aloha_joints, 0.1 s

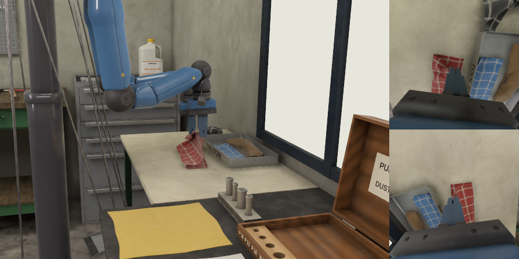R joints -20 0 109 -2 -106 -64, 417 -102 931, 5 -1 -100, -99 12 -5, 2. L joints -14 1 99 -1 -97 -83, 442 130 885, 5 0 -100, 99 -12 5, 2. Torso joints 786. Base. Camera -31 -1522 1289, 27 93 -23, 96 -28 1
[-0.239, 0.013, 1.736, -0.011, -1.700, -1.450, 0.02, -0.343, -0.008, 1.907, -0.028, -1.857, -1.119, 0.02, 0.786, 0.000, 0.000, 0.000]

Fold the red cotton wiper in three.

[-0.230, 0.065, 1.634, -0.003, -1.672, -1.458, 0.00, -0.319, 0.036, 1.819, -0.015, -1.837, -1.139, 0.00, 0.786, 0.000, 0.000, 0.000]
